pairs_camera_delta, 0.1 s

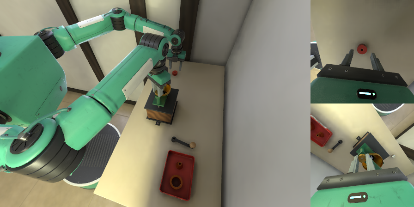R 11 -51 602, 7 60 80, -62 -60 50, 22. L 135 -240 944, 6 61 79, 95 21 -23, 54. Base. Camera 1474, -6 -60 -80

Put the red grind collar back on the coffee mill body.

R: position x=+0 y=+1 z=+1 rotation rx=+1.8 ry=+17.6 rz=+23.6 grip=-22 | L: position x=+0 y=+11 z=+16 rotation rx=+0.4 ry=-0.1 rz=+0.1 | base forward=+0 left=+0 turn_left=+0.0
